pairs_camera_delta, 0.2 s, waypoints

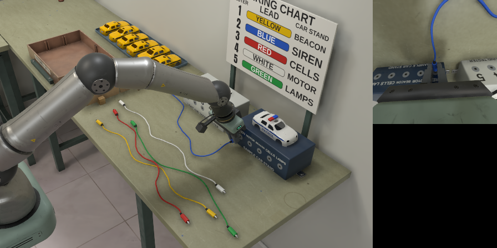R 156 45 1341, 30 59 75, -60 -50 63, 12. Camera 919, 0 -78 -62

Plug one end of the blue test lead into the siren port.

position x=+7 y=-3 z=+4 rotation rx=+0.0 ry=+0.1 rz=+0.1 grip=-12
